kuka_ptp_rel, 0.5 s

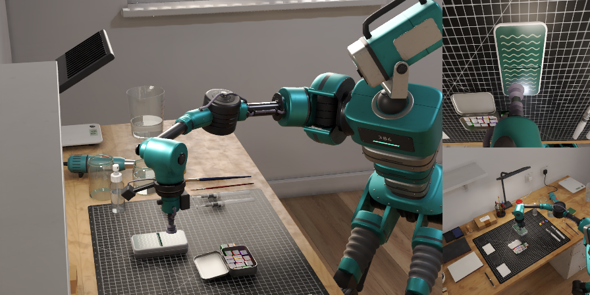R joints 135 39 -108 43 -76 87 36, 609 -316 49, 0 0 -100, -55 -83 0, 40. Torso joints 255. Camera 1736 526 823, -78 -49 -38, -53 85 0

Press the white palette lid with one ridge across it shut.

PTP_REL {A1 5.91, A2 1.52, A3 1.08, A4 6.79, A5 -0.52, A6 5.08, A7 5.32}
